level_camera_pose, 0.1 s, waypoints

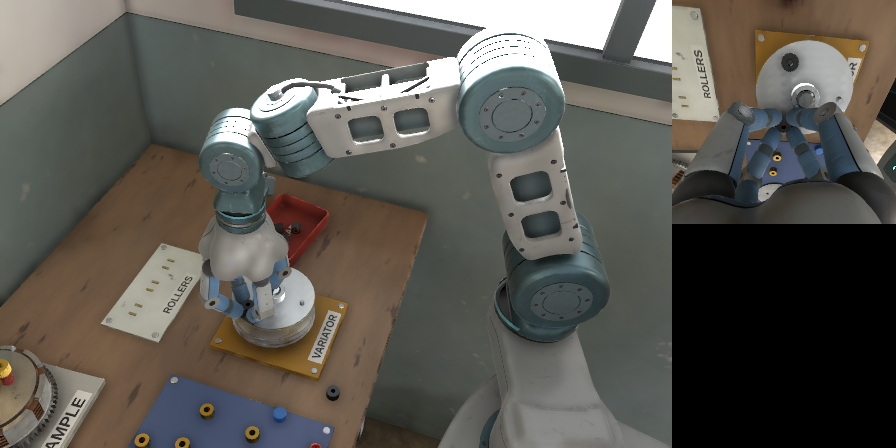R -87 675 546, 0 100 0, 53 0 -85, 16, tips 0 -17 158, 17 0 157, 0 17 158, -18 0 157. Camera 764, 4 69 72, 100 -5 0
R478669386500600500553500415016t500500500i500500500m500500500r500500500

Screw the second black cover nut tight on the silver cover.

R478669386500600500535500406000t500505497i493500496m500493496r507500496
